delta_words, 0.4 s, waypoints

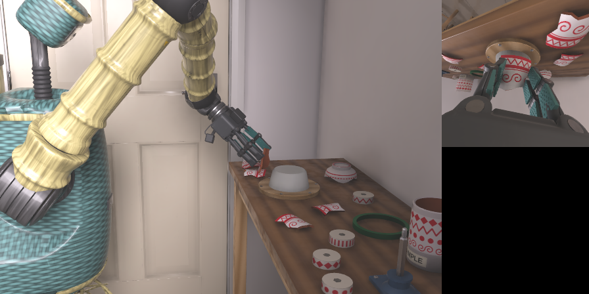R 105 364 1328, 70 67 -23, 42 -14 90, 46. Camera 459, 0 25 97, 100 0 0

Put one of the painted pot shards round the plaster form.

R right 5 down 6 near 1 ccw 1 close 8
